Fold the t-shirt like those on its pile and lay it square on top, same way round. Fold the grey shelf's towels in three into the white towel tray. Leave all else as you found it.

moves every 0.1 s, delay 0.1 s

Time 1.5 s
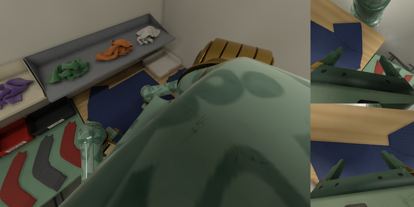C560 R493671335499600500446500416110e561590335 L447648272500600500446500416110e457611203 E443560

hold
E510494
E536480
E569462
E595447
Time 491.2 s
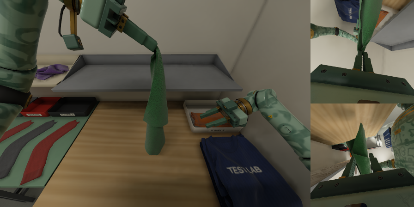C540 R551583322410543489512500401040e622582262 L501514320581557513488494599005e410537301 E500540

hold
hold
hold
hold
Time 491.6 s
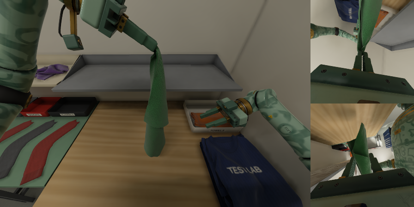C540 R551583322410543489512500401040e622582262 L501514320581557513488494599005e410537301 E500540

hold
hold
hold
hold
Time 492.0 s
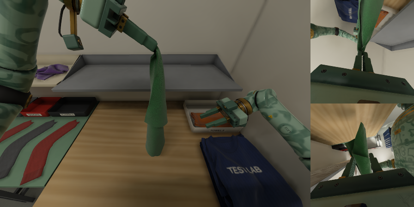C540 R551583322410543489512500401040e622582262 L501514320581557513488494599005e410537301 E500540

hold
hold
hold
hold
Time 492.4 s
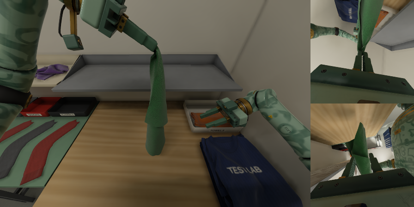C540 R551583322410543489512500401040e622582262 L501514320581557513488494599005e410537301 E500540

hold
hold
hold
hold
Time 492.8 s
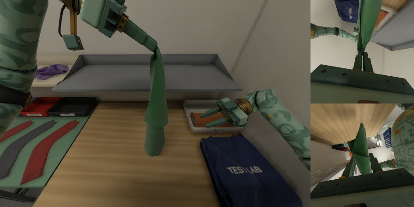C540 R551583322410543489512500401040e622582262 L501514320581557513488494599005e410537301 E500540

hold
hold
hold
hold
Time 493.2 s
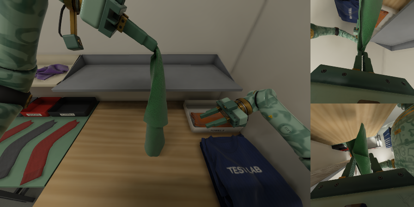C540 R551583322410543489512500401040e622582262 L501514320581557513488494599005e410537301 E500540

hold
hold
hold
hold
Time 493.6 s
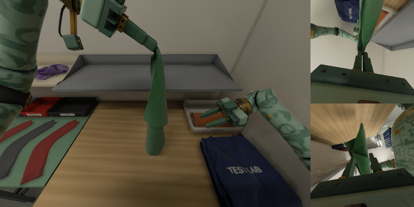C540 R551583322410543489512500401040e622582262 L501514320581557513488494599005e410537301 E500540

hold
hold
hold
hold
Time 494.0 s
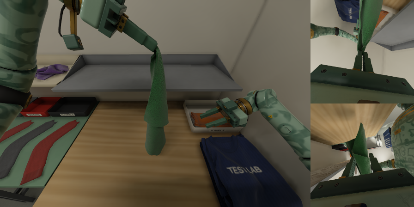C540 R551583322410543489512500401040e622582262 L501514320581557513488494599005e410537301 E500540

hold
hold
hold
hold
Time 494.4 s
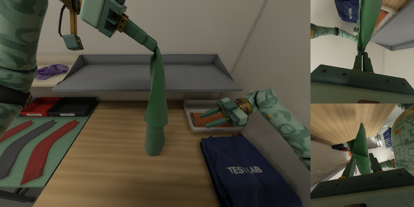C540 R551583322410543489512500401040e622582262 L501514320581557513488494599005e410537301 E500540

hold
hold
hold
hold
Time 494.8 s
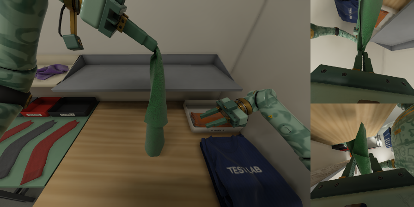C540 R551583322410543489512500401040e622582262 L501514320581557513488494599005e410537301 E500540

hold
hold
hold
hold
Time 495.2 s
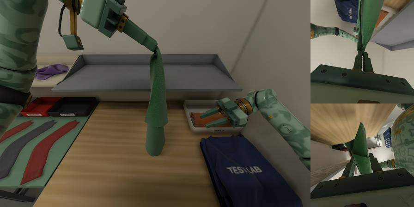C540 R551583322410543489512500401040e622582262 L501514320581557513488494599005e410537301 E500540

hold
hold
hold
hold
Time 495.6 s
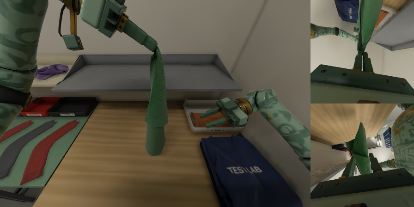C540 R551583322410543489512500401040e622582262 L501514320581557513488494599005e410537301 E500540

hold
hold
hold
hold
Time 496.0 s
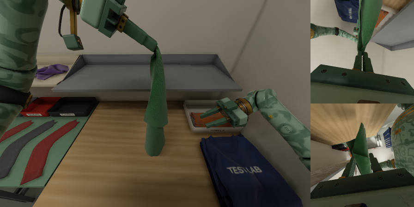C540 R551583322410543489512500401040e622582262 L501514320581557513488494599005e410537301 E500540

hold
hold
R499499500500501500495 L500499501497497500500
R498499500500503500500 L500500502494493500500e500497500
R496499499500505500500 L500500503492490500500
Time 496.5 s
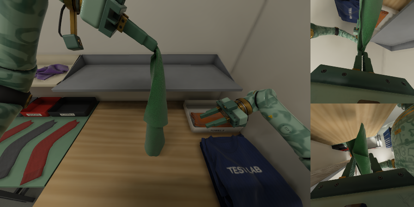C540 R551583322410543490512500401035e622582262 L501514320581557514486496599005e410536301 E500540

R496499499500506501500 L500500503490488500500
R496498500500506501500 L499499504489487500500
R495499500500506500500 L499501504489486500500
R495499500500506500500 L499501504489486500500
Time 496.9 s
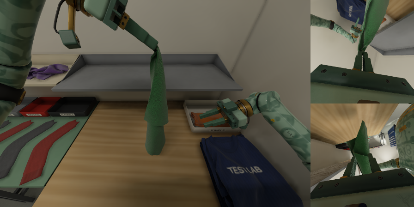C540 R550583322409542496505500400035e623583259 L502514322579559518472508596005e409533300 E500540

R496499500500506500500 L500500503489487500500
R496499500500507500500 L500500503489487500500
R496499500500507500500 L500500503490487500500
R496500500500506500500 L499500504490487499500
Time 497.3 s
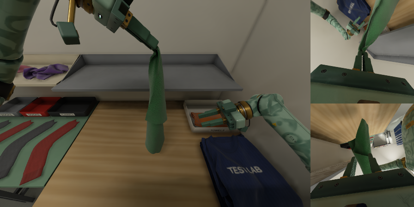C540 R548582322410542505494500400035e624584256 L501515324574563524452525584005e408527298 E500540

R496499500501506500500 L499500504490486498500
R496499500500506500500e498505494 L500501504491485498500
R496499500500505500500 L500500503491486498500
R496499500500505500500 L500500503491486498500
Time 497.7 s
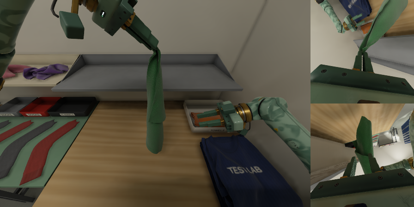C540 R546582322410542514485500401035e624585253 L501515326570565529436537568005e407523297 E500540

R495500500500506500500 L500501504491486498500
R496500500500506500500 L500500503491486498500
R496499500500506500500 L499500503490486498500e503493499
R496499500500506500500 L499500503490486498500
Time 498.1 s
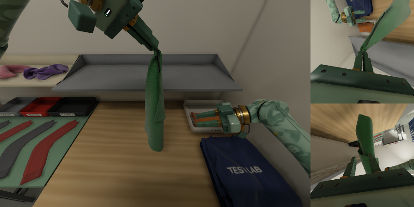C540 R544582322412542521477500403035e624587251 L501516327565568534426547547005e407519296 E500540

R496500500500506500500 L500500503491486498500
R496500500500506500500 L500500503492486497500
R496499500500505500500 L500500503492485497500
R496499500500505500500 L499500504492485497500
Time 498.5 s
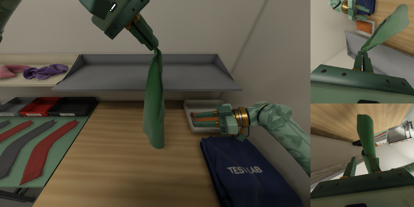C540 R542582323414543529468500405035e624587249 L501516329560571538420555523005e408515295 E500540

R496500500500506500500 L500500504492485497500
R496499500501506500500 L500501503492485496500
R496499500501505500500 L500500503492486496500
R496499499500505500500 L499500503492486497500
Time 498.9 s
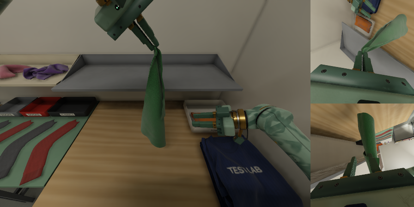C540 R541582323417542536460500408035e624588248 L501516331554573542421561498005e409510293 E500540

R496500500500506500500 L500500503492485497500
R496499500500506500500 L500501503493485497495
R496499500500506500500 L500501503493485497500
R496499500500506500500 L499500503493485496500
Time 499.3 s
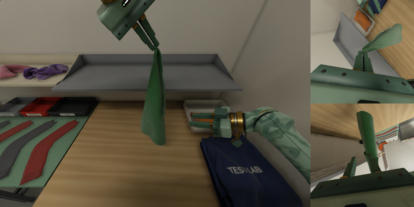C540 R539582323420542543453500412035e623589247 L501517332548575545427563474003e411506292 E500540

R496499500500505500500 L500500503493485495500
R496499500500505500500 L500500503493485495500
R496499500500506500500 L500500504493485496500
R496500500500506500500 L500500504493485496500
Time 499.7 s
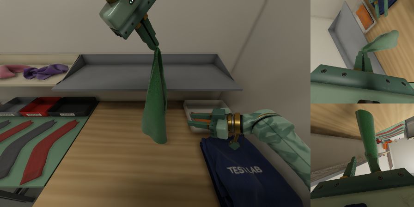C540 R537582323424542549446500416035e622590247 L501517334543577547439563452003e413502290 E500540

R496500500500505500500 L499500503494485496500
R496500500500505500500 L499500503494485495500
R496499500500506500500 L500500503494485495500
R496499499500506500500 L500500503494485496500
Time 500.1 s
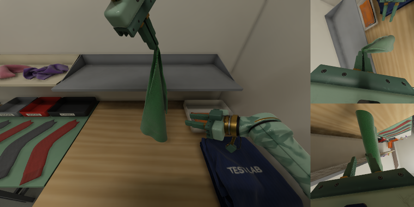C540 R536582323428542554440500420035e620593248 L501517336538579548454561436003e415498289 E500540

R496499500500505500500 L500500503494485496500
R497499500500504500500 L500500502495488497500
R498499500500503500500 L500500501496492498500e504490493
L500499500498496498500
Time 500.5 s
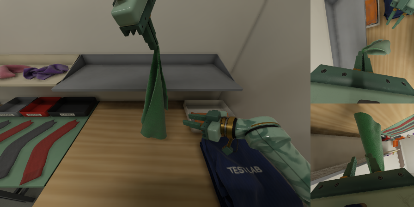C540 R534581324433542561433500426035e617595248 L501518337532581548475556421003e418495287 E500540

hold
L499500500
hold
hold
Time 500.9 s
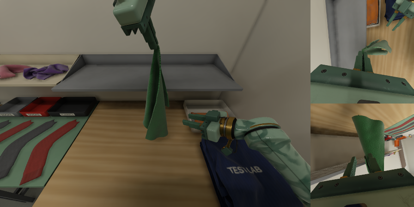C540 R534581324433542561432500427035e617596249 L501518337532582548479556420003e419493286 E500540

hold
hold
hold
hold
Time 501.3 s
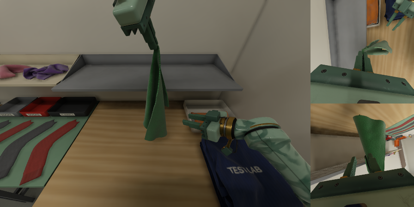C540 R534581324433542561432500426035e617596249 L501518338532582548479555420003e419493286 E500540

hold
hold
hold
hold
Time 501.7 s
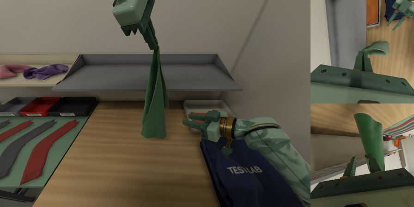C540 R534581324433542561432500426035e617596249 L501518338532582548479555420003e419493286 E500540

hold
hold
hold
hold
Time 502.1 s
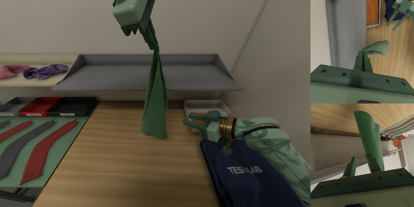C540 R534581324433542561432500426035e617596249 L501518338532582548479555420003e419493286 E500540

hold
hold
hold
hold
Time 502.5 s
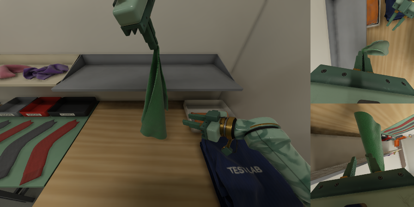C540 R534581324433542561432500426035e617596249 L501518338532582548479555420003e419493286 E500540

hold
hold
hold
hold
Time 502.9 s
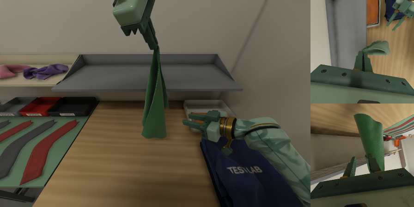C540 R534581324433542561432500426035e617596249 L501518338532582548479555420003e419493286 E500540

hold
hold
hold
hold
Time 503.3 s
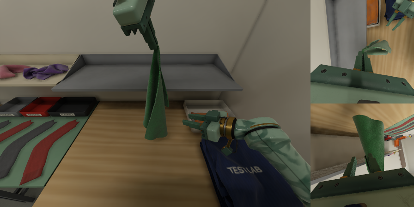C540 R534581324433542561432500426035e617596249 L501518338532582548479555420003e419493286 E500540

hold
hold
hold
hold
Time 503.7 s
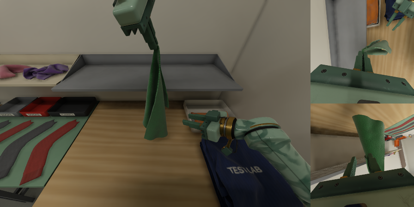C540 R534581324433542561432500426035e617596249 L501518338532582548479555420003e419493286 E500540

hold
hold
hold
hold
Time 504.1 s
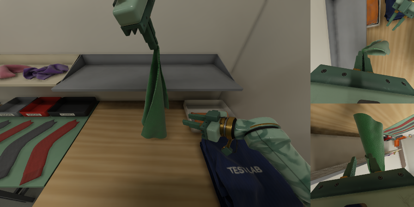C540 R534581324433542561432500426035e617596249 L501518338532582548479555420003e419493286 E500540

hold
hold
hold
hold
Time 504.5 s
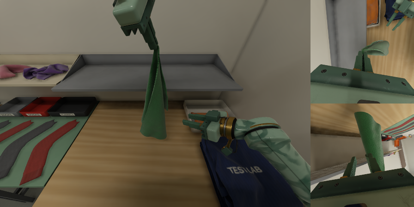C540 R534581324433542561432500426035e617596249 L501518338532582548479555420003e419493286 E500540

hold
hold
hold
hold
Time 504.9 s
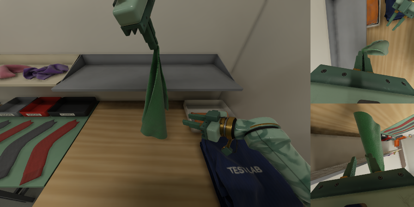C540 R534581324433542561432500426035e617596249 L501518338532582548479555420003e419493286 E500540

hold
hold
hold
hold
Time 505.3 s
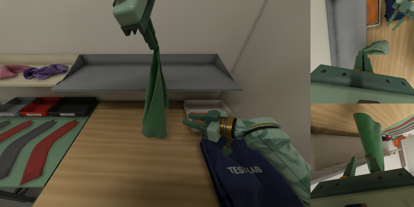C540 R534581324433542561432500426035e617596249 L501518338532582548479555420003e419493286 E500540

hold
hold
hold
hold
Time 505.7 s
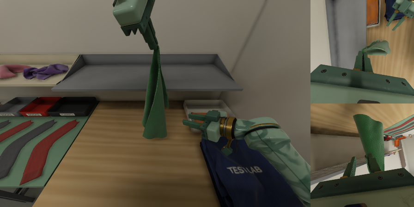C540 R534581324433542561432500426035e617596249 L501518338532582548479555420003e419493286 E500540

hold
hold
hold
hold
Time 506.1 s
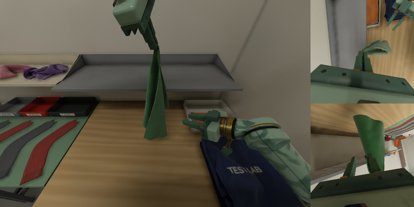C540 R534581324433542561432500426035e617596249 L501518338532582548479555420003e419493286 E500540

hold
hold
hold
hold
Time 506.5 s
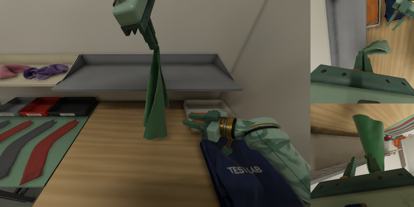C540 R534581324433542561432500426035e617596249 L501518338532582548479555420003e419493286 E500540

hold
hold
hold
hold
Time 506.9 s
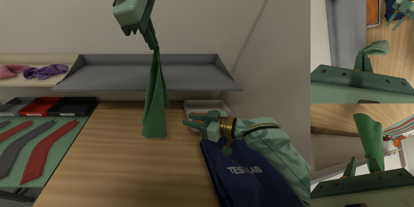C540 R534581324433542561432500426035e617596249 L501518338532582548479555420003e419493286 E500540

hold
hold
hold
hold
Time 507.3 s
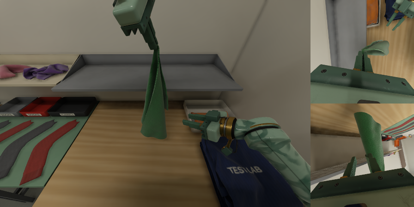C540 R534581324433542561432500426035e617596249 L501518338532582548479555420003e419493286 E500540

hold
R497496504500504499494
R493494509499507498500
R489492511498509498500
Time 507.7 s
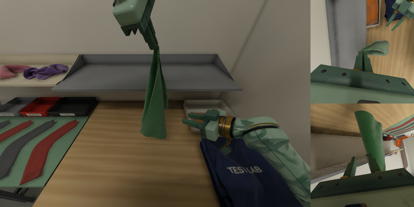C540 R533581325436543564430500429029e616596250 L501518338532582548479556420003e419493286 E500540

R486492512497511498500
R485492510497514498500
R484494507498515498500
R482495504498515499500
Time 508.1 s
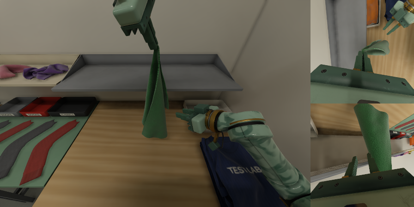C540 R527578329449548572418500443029e606598263 L501518338532582548479555420003e419493286 E500540

R482496503498515499500
R485497502499513499500
R489498500499509499500
R494499499500505499500
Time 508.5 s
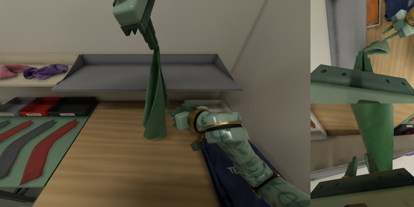C540 R520576331465550579408500460029e589601274 L501518338532582548479555420003e419493286 E500540

hold
R500500499500500500500
hold
hold
